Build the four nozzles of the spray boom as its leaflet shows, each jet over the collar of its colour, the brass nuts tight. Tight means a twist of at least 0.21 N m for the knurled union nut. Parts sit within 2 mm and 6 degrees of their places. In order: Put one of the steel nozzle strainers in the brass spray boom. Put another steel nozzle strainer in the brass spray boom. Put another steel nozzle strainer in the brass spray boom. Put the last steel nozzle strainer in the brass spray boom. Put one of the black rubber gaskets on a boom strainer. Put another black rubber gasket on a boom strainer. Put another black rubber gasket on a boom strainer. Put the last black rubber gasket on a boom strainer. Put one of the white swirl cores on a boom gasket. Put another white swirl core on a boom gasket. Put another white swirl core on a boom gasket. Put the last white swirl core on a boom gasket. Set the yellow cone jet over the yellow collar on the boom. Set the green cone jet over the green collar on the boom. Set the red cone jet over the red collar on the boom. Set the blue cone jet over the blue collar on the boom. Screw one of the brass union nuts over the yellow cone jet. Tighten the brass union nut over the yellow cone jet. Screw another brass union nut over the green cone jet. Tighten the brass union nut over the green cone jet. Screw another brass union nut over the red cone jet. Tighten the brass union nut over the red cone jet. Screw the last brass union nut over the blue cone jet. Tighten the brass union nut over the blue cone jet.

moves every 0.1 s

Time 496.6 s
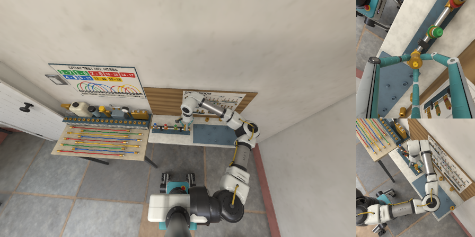C562 R518721350500600500510500600027t500481699i517509699m483511699e599658314

R499498499500572500500i482492494m514490495
R499498499500572500500t500511497
R499498498500572500500
R499498498500572500500
R499498498500572500500
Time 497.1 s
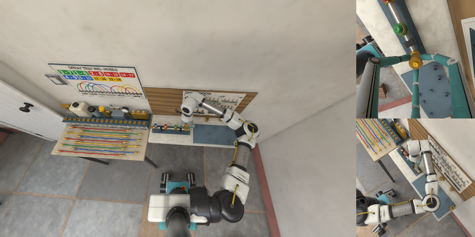C562 R518721350500600500591500542026t500481699i517509700m483511699e599659313

R499498498500572500500t500512496i480490492m516489493
R499498498500571500500t500514495i478489491m518488492
R499498498500571500500i477489491m519487492
R499498498500572500500t500515495
R499498498500572500500e500500500
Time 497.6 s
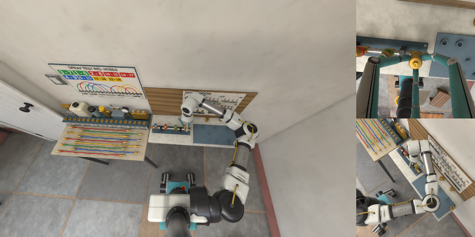C562 R519721350500600500583500444026t500481699i517509699m483510699e599660313

R498498498500572500500
R498498498500572500500
R498498498500572500500
R498498499500572500500
R498498499500571500500
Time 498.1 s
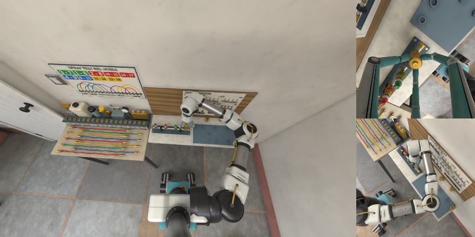C562 R519721350500600500494500400026t500481699i517509699m483510699e598661314

R498498499500571500500
R498497499500572500500
R498497499500572500500
R499498499500572500500
R499498499500572500500
